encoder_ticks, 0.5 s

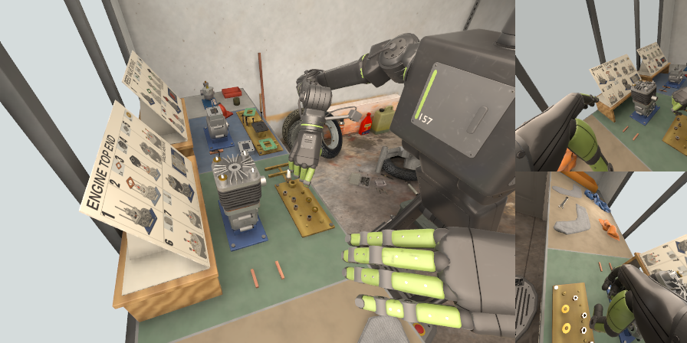R joints 38 56 -48 138 59 -71 18, 338 -125 153, -2 0 -100, 62 78 -1, 16, tips 18 25 106, 17 69 107, 6 44 74, -10 40 66, -21 39 60. L joints 81 87 -64 123 112 -47 15, 411 231 359, 4 -51 -86, -88 38 -27, 96, tips 8 30 114, 22 -117 119, 4 -118 124, -14 -119 117, -38 -123 85. Torso joints 458. Base. Camera 610 320 623, -20 -73 -65, -95 30 -4
2482,2688,1499,3620,2718,1243,2253,16,18,25,106,17,69,107,6,44,74,-10,40,66,-21,39,60,2968,3033,1316,3443,3321,1511,2223,96,8,30,114,22,-117,119,4,-118,124,-14,-119,117,-38,-123,85,458,0,0,2048

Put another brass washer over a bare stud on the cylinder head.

2298,2689,1417,3580,2491,1393,2240,16,18,25,106,17,69,107,6,43,74,-10,40,66,-21,39,59,2968,3033,1316,3442,3321,1510,2223,96,8,30,114,22,-117,119,4,-118,124,-14,-120,117,-37,-124,85,458,0,0,2048
